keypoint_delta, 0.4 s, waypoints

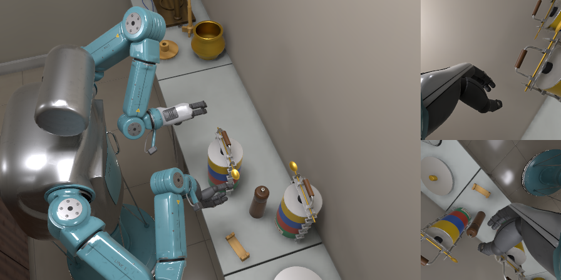R 54 1001 486, 90 26 35, -25 97 -8, 49, tips 15 15 124, 21 79 126, 4 79 126. L -35 940 733, 51 65 57, -78 63 -2, 34, tips 15 -22 125, 21 -71 126, 4 -71 126. Base. Camera 1247, 1 83 56, 100 -1 0

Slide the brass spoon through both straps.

R503497485501496501499504499t500499500i500500500m500500500 L500500500504498501497503501t500500500i500500500m500500500 B500501500
